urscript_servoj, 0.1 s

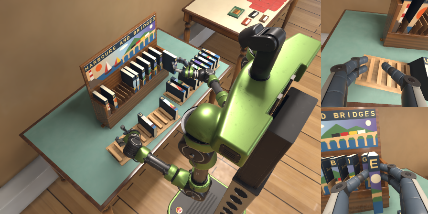R joints 36 4 78 97 -71 -13, 633 -408 239, 99 -10 8, -10 -99 0, 18, tips 0 -18 144, 12 18 146, -12 17 145. L joints 9 -11 115 49 -73 61, 541 199 188, 71 0 -71, 0 -100 0, 30, tips 0 25 146, 12 -23 147, -12 -23 147. Torso joints 717. Base. Camera -96 658 1480, 37 -47 -80, -78 -63 0
servoj([0.6278, 0.0720, 1.3560, 1.6894, -1.2386, -0.2274]) # right
rq_move(219) # right
set_thumb([0.000, -0.018, 0.144]) # right
set_index([0.012, 0.018, 0.146]) # right
set_middle([-0.012, 0.017, 0.145]) # right
servoj([0.1633, -0.1999, 2.0034, 0.8576, -1.2719, 1.0718]) # left
rq_move(194) # left
set_thumb([0.000, 0.025, 0.146]) # left
set_index([0.012, -0.023, 0.147]) # left
set_middle([-0.012, -0.023, 0.147]) # left
set_torso([0.717])
set_base([0.000, 0.000, 0.0000])

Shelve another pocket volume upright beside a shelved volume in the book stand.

servoj([0.6172, 0.0914, 1.3308, 1.6966, -1.2297, -0.2379]) # right
rq_move(248) # right
set_thumb([0.000, 0.001, 0.136]) # right
set_index([0.012, 0.000, 0.138]) # right
set_middle([-0.012, 0.001, 0.139]) # right
rq_move(193) # left
set_index([0.012, -0.022, 0.147]) # left
set_middle([-0.012, -0.022, 0.146]) # left
set_base([0.000, 0.000, 0.0001])
